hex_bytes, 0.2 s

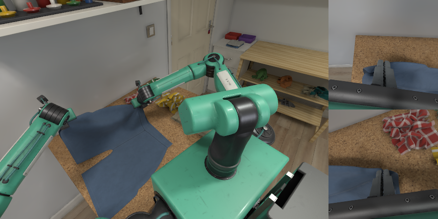R -195 632 769, -40 77 50, 79 1 62, 3. L -496 518 530, -44 70 56, 78 0 62, 2. Base. Camera 1555, -3 66 75, 100 4 0

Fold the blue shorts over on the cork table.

7F081F7D17FC9417F8F698007F47D88058D7801F6C800800800
